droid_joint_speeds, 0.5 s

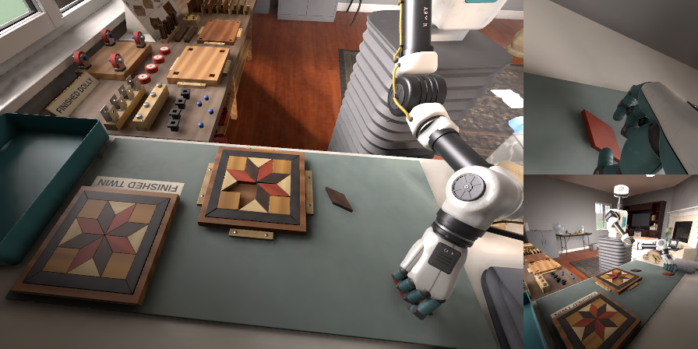R joints 43 0 59 -24 -68 43, 653 -292 30, 0 0 -100, 77 -63 -1, 23, tips 16 20 107, 16 73 108, 6 43 74, -10 40 66, -22 39 59. Torso joints 269. Base. Camera 759 -602 538, -63 6 -77, 8 100 1

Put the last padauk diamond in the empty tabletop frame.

[-0.02, 0.00, -0.11, -0.03, 0.13, 0.06, 0.76, 0.000, 0.000, 0.000, 0.000, 0.000, 0.000, 0.000, 0.000, 0.000, 0.000, 0.000, 0.000, 0.000, 0.000, 0.000, 0.000, 0.000, 0.000, 0.000]
